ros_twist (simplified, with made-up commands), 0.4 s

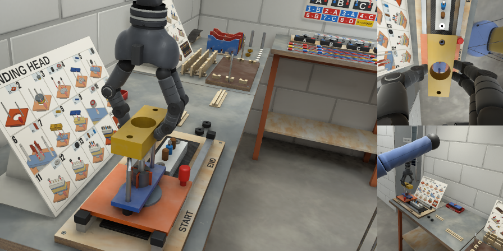R 661 39 219, -1 1 -100, -100 9 1, 49, tips 0 -36 176, 15 35 178, -15 36 178. Base. Camera 494 626 521, 12 -89 -44, -98 -19 10

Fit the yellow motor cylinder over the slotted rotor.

twist: {linear: {x: 0.000, y: 0.000, z: -0.050}, angular: {x: 0.00, y: 0.00, z: -0.01}}
gripper: {position: 0.035}
thumb: {thumb_x: 0.000, thumb_y: 0.000, thumb_z: 0.000}
index: {index_x: 0.000, index_y: 0.000, index_z: 0.000}
middle: {middle_x: 0.000, middle_y: 0.000, middle_z: 0.000}
cmd_vel: {linear: {x: 0.000, y: 0.000}, angular: {z: 0.000}}
